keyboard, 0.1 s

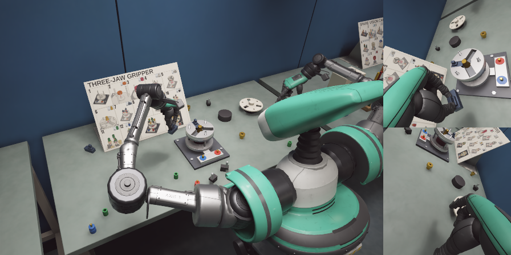R 479 728 1137, 1 100 0, -100 0 -10, 72, tips 15 -13 123, 15 105 124, 6 43 75, -10 40 66, -21 39 59. L -60 663 857, 0 100 0, -47 0 -88, 1, tips 15 -35 124, 16 -57 125, 6 -45 63, -10 -43 56, -22 -42 51. Base. Camera 840, 1 62 78, 100 -2 0

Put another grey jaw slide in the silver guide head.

R> x1 L> d20 f1 w8 x1
